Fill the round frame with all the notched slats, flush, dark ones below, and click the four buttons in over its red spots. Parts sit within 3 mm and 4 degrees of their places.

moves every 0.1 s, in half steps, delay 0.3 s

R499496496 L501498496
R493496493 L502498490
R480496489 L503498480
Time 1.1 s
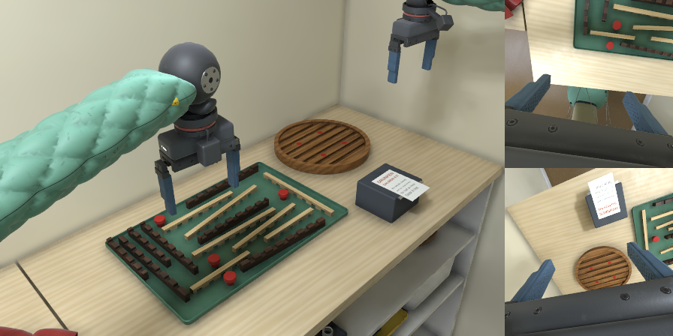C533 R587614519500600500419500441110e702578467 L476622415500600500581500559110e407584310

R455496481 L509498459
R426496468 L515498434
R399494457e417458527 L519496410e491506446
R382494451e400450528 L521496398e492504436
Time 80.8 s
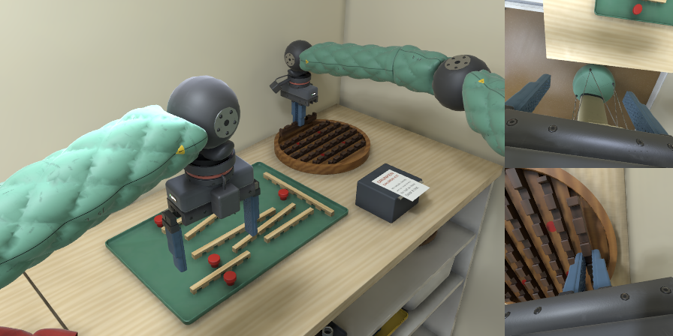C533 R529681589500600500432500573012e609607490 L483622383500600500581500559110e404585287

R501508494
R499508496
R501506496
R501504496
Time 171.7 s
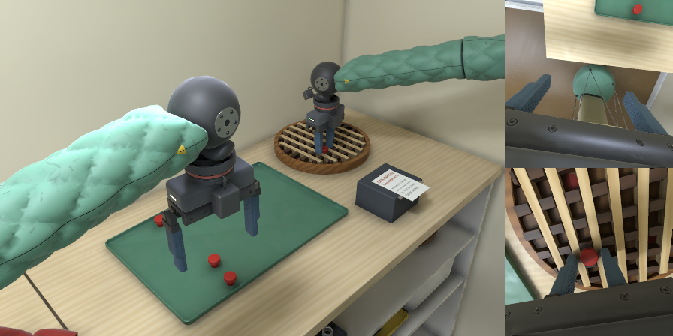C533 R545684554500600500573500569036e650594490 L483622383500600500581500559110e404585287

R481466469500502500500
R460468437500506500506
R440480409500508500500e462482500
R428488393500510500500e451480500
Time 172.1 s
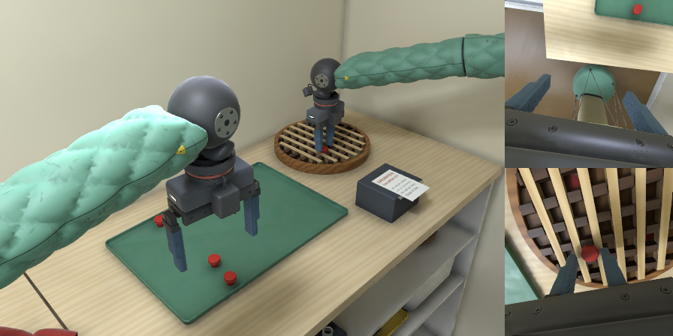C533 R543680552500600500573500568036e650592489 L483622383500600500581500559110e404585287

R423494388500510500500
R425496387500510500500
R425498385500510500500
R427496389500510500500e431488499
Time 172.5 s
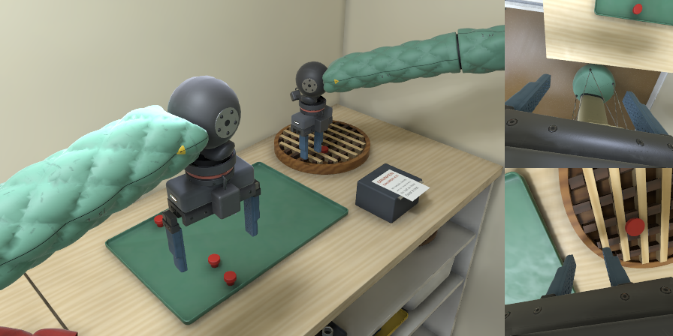C533 R530677533500600500577500563042e645587489 L483622383500600500581500559110e404585287

R427496389500510500500e423486498
R425496387500510500500e422486495
R427496387498510502500e418492495
R427498389498510502500
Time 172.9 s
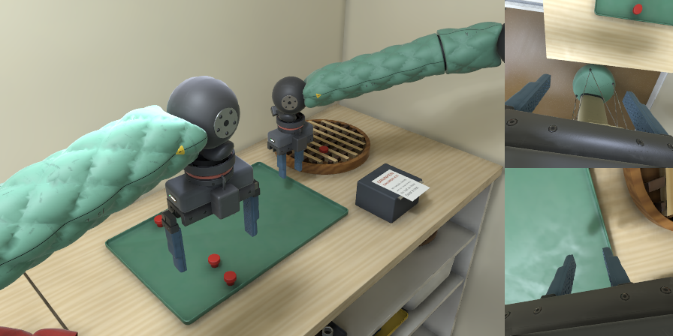C533 R514678510500600501582499557042e634583488 L483622383500600500581500559110e404585287

R427498389500512500500
R427498389500510500500
R425498387500510500500e402494482
R429496389500510502500e402492478
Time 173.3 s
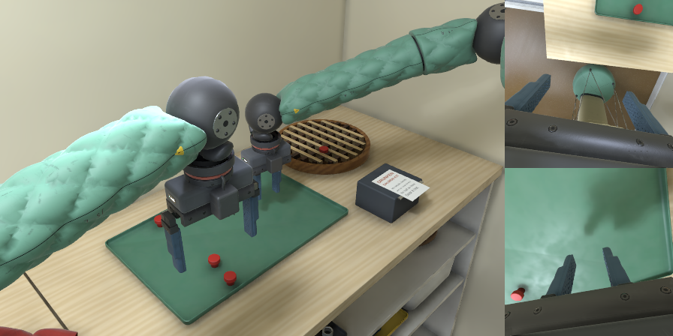C533 R499678487500600500586500551042e619580486 L483622383500600500581500559110e404585287

R431496390500510502500e403496476
R432498394500510500500e403502474
R440502407498510500500e409506473
R451502425
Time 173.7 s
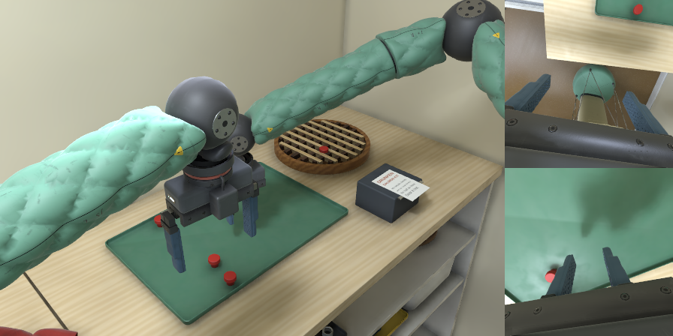C533 R485678467500600501589500546042e605577483 L483622383500600500581500559110e404585287

R471506455500504502500
R488510476
R499508492
hold
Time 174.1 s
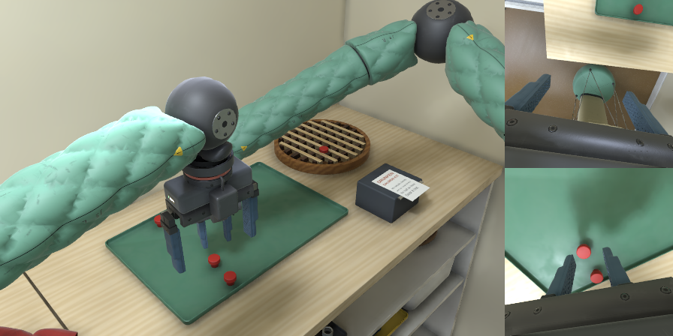C533 R473678449500600500591500541042e589575478 L483622383500600500581500559110e404585288

hold
hold
hold
hold
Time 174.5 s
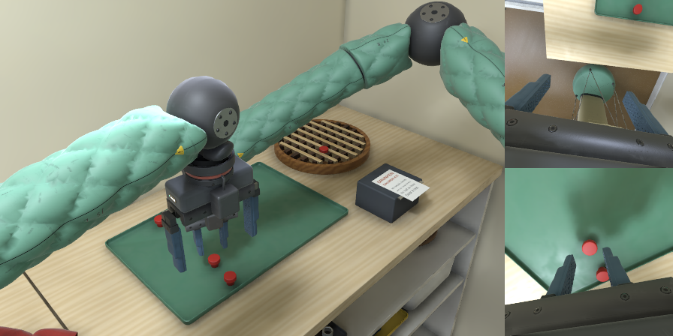C533 R472680448500600500592500540042e586576477 L483622383500600500581500559110e404585288

R506496503
hold
hold
hold
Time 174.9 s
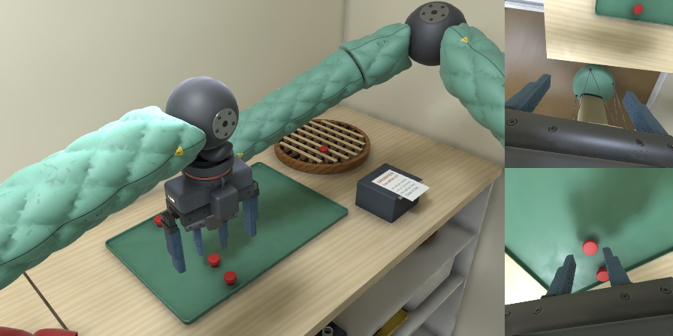C533 R472680448500600500592500540042e586576477 L483622383500600500581500559110e404585288

hold
R502510498
R504522499
R504532499
R504532501
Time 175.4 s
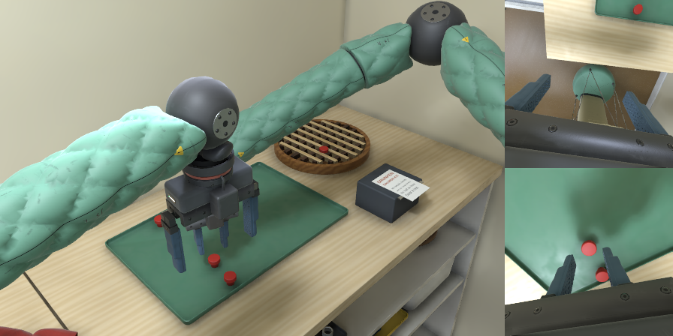C533 R472681448500600500592500540042e586576477 L483622383500600500581500559110e404585288

R502526500
R502514500
R504504499
R504500499
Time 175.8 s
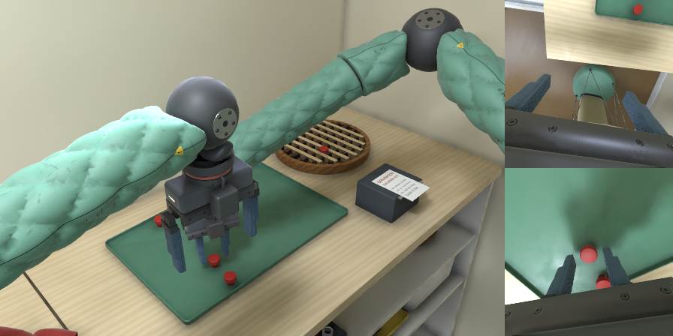C533 R472687448500600500592500540042e585579477 L483622383500600500581500559110e404585288

hold
R502498500500500500460
R502498500500500500460
R502496498500500500460
R502496498500500500461
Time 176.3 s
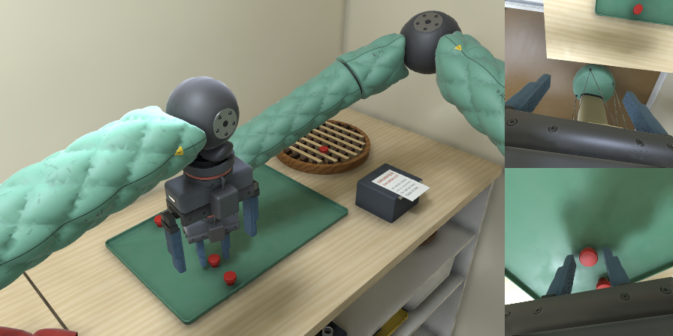C533 R473688448500600500592500540042e584580478 L483622383500600500581500559110e404585288

hold
hold
hold
hold
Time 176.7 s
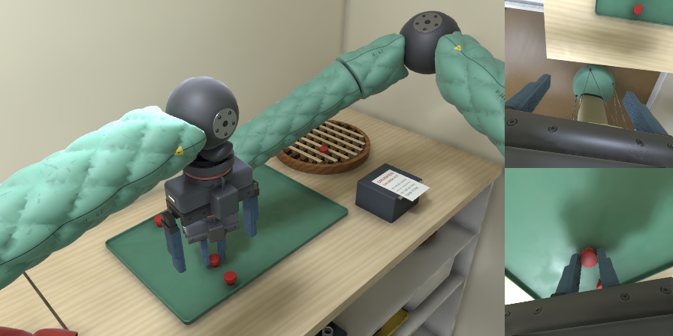C533 R472688448500600500592500540025e584580478 L483622383500600500581500559110e404585288

R504484501
R504468503
R510442514
R518430529
R534440566
R547464599e557504521
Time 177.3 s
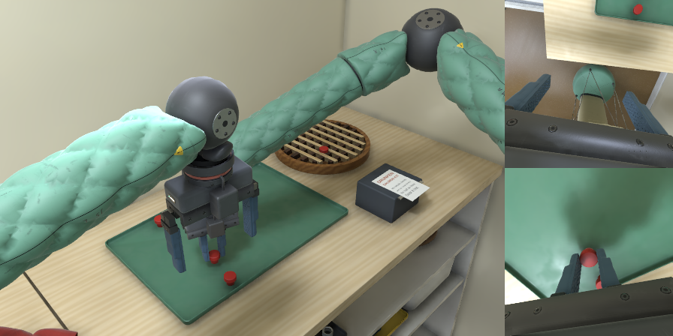C533 R473685448500600500592500540025e585579478 L483622383500600500581500559110e404585288

R556484620e563514524
R559494625e561522524
R558500619e553526521
R557498621
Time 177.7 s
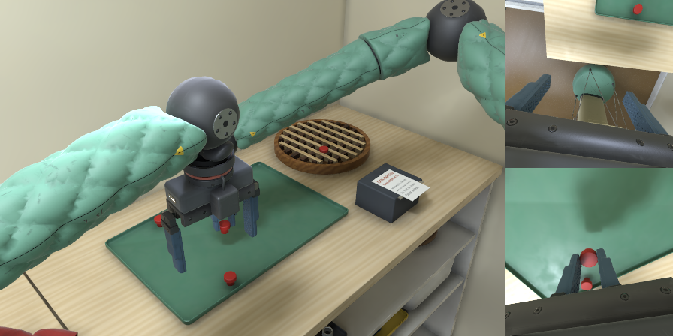C533 R480675464500600500592500540025e596575480 L483622383500600500581500559110e404585288

R557494621
R559496623
R557496621
R556498618e527526510
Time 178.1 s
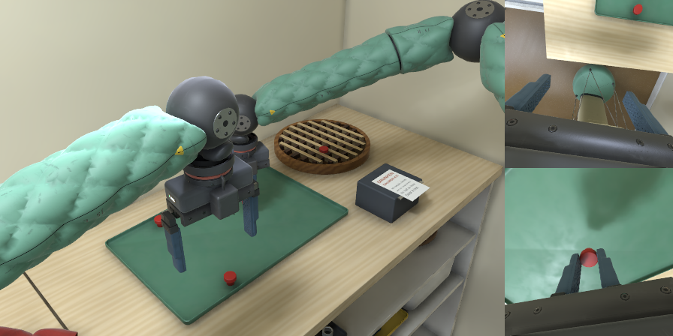C533 R491675489500600500592500540025e610578484 L483622383500600500581500559110e404585287

R556498618
R557496621
R559498623
R556498618
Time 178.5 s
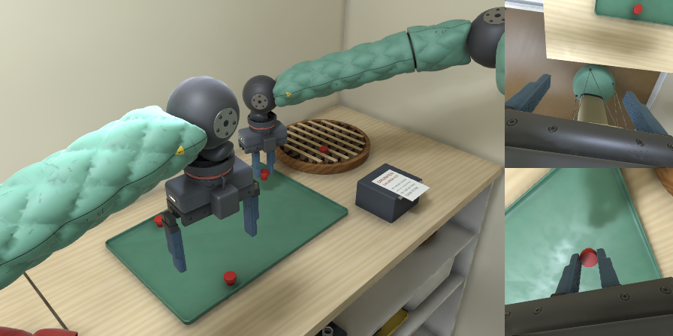C533 R504674517500600500592500540025e623583488 L483622383500600500581500559110e404585287

R559496623e495532507
R556496618e485530506
R556496620
R553500614
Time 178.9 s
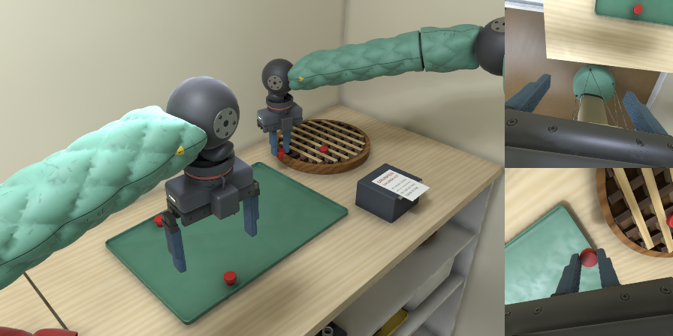C533 R514675539500600499592500540025e627588489 L483622383500600500581500559110e404585287

R545506596
R536512577
R521518544
R508522515
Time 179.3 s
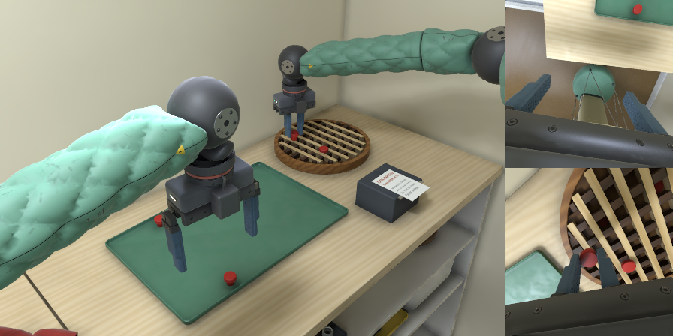C533 R526675566500600499592500540025e626594490 L483622383500600500581500559110e404585287

hold
R501502496
hold
hold
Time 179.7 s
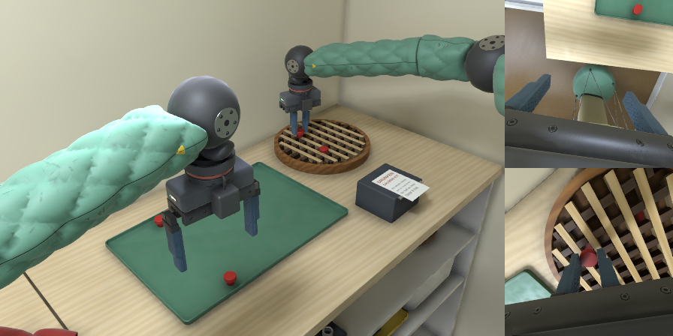C533 R529679572500600500592500540025e625598491 L483622383500600500581500559110e404585287

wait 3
R501498496
hold
R501496496
hold
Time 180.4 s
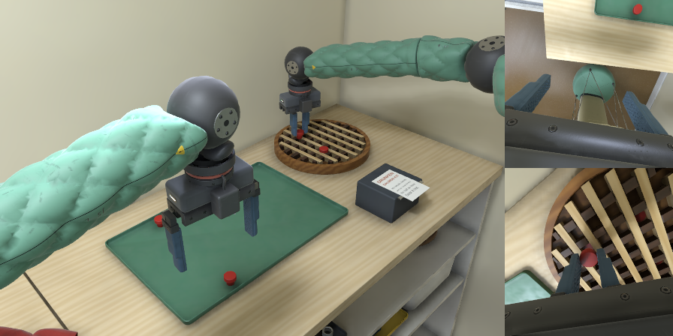C533 R528680572500600500592500540025e624598491 L483622383500600500581500559110e404585287

hold
R500498498
R500502500
R500506500
R500508498
R501508496
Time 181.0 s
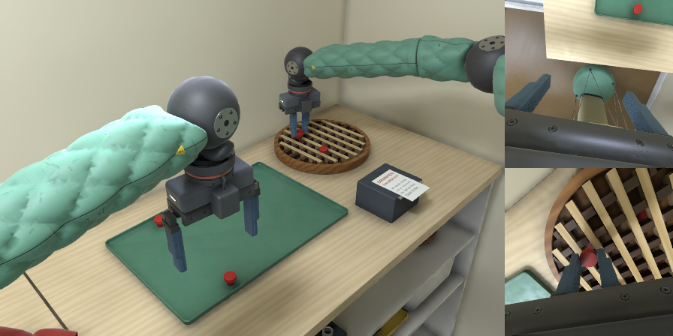C533 R528680572500600500592500540025e624598491 L483622383500600500581500559110e404585287

R502508498
R502506498
R502504498
hold
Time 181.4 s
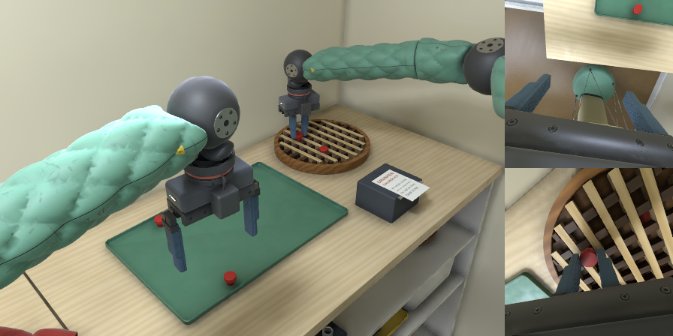C533 R528682572500600500592500540025e624599491 L483622383500600500581500559110e404585287

hold
hold
R500502498
R500506498
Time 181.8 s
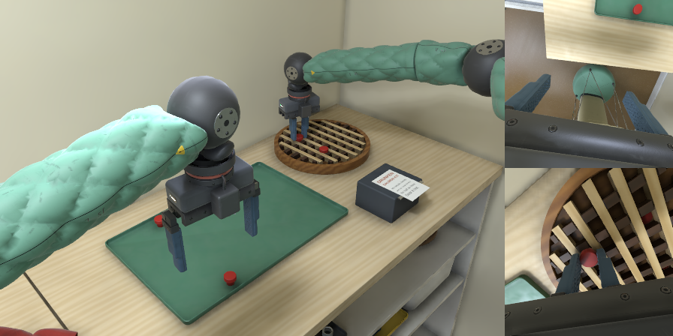C533 R528684572500600500592500540025e624600491 L483622383500600500581500559110e404585287

R501508496
R501506496
hold
hold
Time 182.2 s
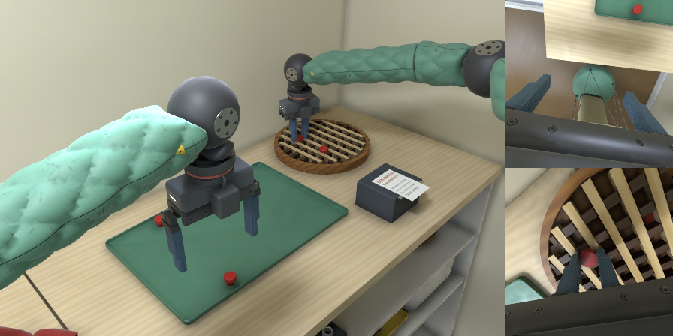C533 R528684572500600500592500540025e624600491 L483622383500600500581500559110e404585287

R501500496
R501494496
hold
R501494496
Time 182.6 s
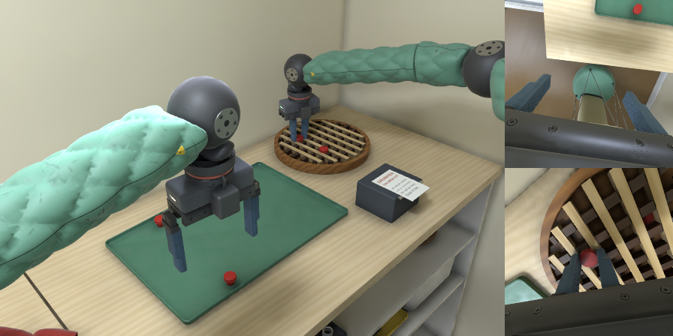C533 R528684572500600500592500540025e623601491 L483622383500600500581500559110e404585287

hold
hold
R500498498
R500502498
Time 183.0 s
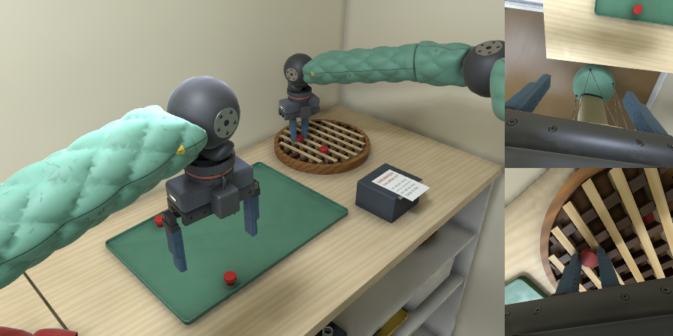C533 R528684572500600500592500540025e624600491 L483622383500600500581500559110e404585287

R501508496
R501512496
R501514496
R501510496
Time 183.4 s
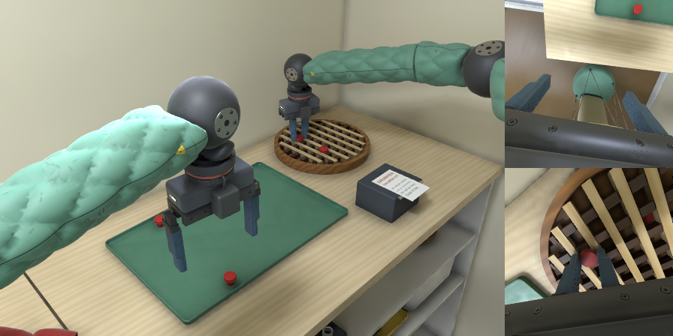C533 R528684572500600500592500540025e624601491 L483622383500600500581500559110e404585287

R501502496
R501494496
R501492496
hold
